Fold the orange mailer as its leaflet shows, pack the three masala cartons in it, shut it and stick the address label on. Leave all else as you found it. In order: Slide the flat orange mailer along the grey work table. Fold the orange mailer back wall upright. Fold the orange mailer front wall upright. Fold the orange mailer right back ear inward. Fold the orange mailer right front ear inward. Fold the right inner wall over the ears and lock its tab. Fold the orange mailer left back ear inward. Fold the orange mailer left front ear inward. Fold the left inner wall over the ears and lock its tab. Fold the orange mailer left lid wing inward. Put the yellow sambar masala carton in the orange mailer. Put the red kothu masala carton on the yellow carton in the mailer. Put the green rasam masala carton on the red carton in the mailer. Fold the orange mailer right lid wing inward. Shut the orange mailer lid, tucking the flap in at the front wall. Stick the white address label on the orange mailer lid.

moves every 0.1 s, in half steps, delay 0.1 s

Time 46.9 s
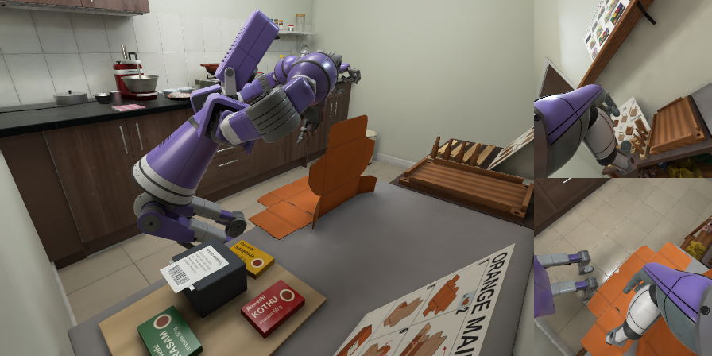C524 R521558462447577464539559571049t515503625i515591626m506544574r490540566e499528403 L584532539560579488429559539030t516484607i516421608m506456574r490460566e501536614

B518533463
B519535461
B520537459
B520538458
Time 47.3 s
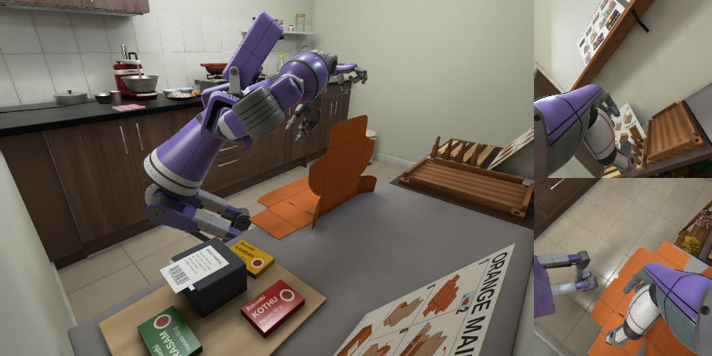C524 R519558468444577471547559566049t515503625i515591626m506544574r490540566e491528412 L591532538558579482434559547030t516484607i516421608m506456574r490460566e517536622

B521539457
B521538457
B521538457
R500500497501500501500 B521538456
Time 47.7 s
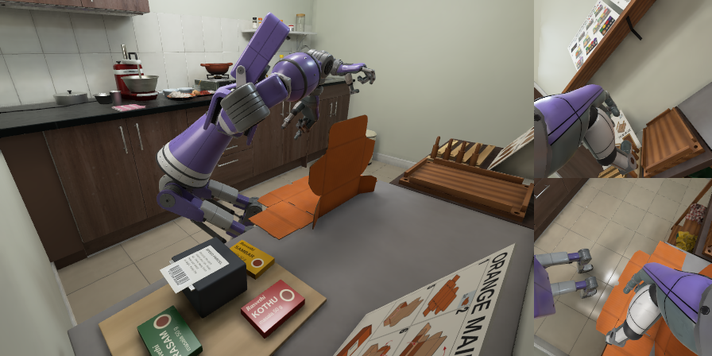C524 R519558474441577477554559560049t515503625i515591626m506544574r490540566e485528421 L597532536555579475440559554030t516484607i516421608m506456574r490460566e531536627

R500500500 B521538458
B521538457
B520538458
B519535461
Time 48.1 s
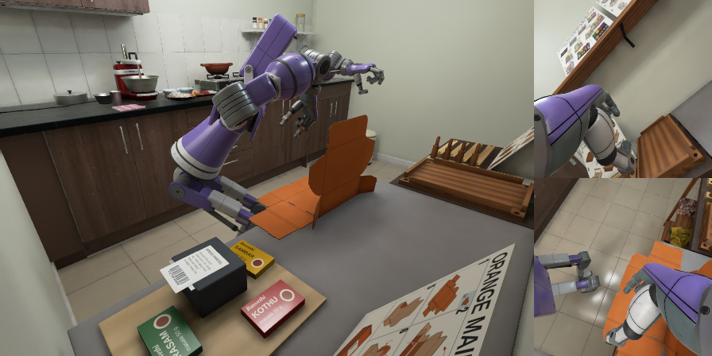C524 R518558481438577486561559553049t515503625i515591626m506544574r490540566e478528432 L604532532552579468447559561030t516484607i516421608m506456574r490460566e551536631

B519534462
B518533463
B516531465
R500500500 B515530467
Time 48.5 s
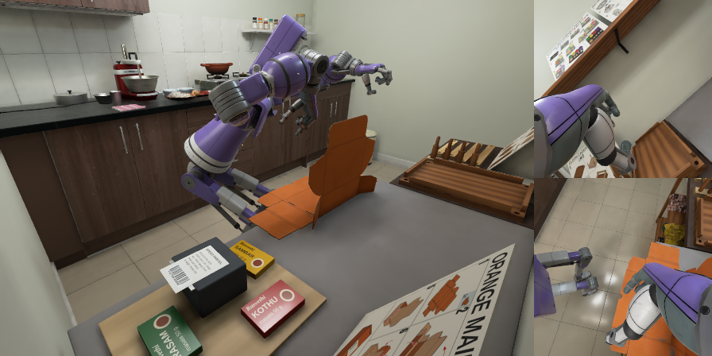C524 R519558488436577494567559545049t515503625i515591626m506544574r490540566e472528446 L611532527547580462455559567030t516484607i516421608m506456574r490460566e573536632

B514527470
B513524473
B511521476
B510519479
